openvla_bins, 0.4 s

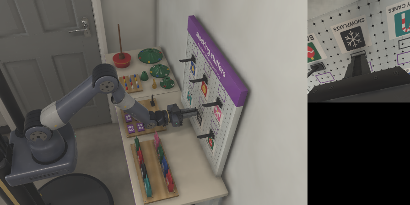R 195 46 1370, 97 -16 18, -24 -69 69, 15. Base. Camera 1177, 0 -71 -71

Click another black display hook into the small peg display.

131 127 128 128 130 127 1 128 128 128
